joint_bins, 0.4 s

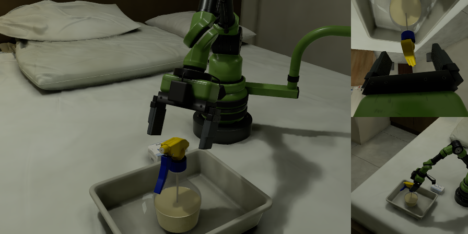R joints 1 33 101 -22 25 19, 401 -26 687, 43 -11 -90, 24 97 0, 94. Camera 918 112 988, -86 -24 -44, -27 96 -1

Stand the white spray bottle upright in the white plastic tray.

126 103 123 130 164 107 255
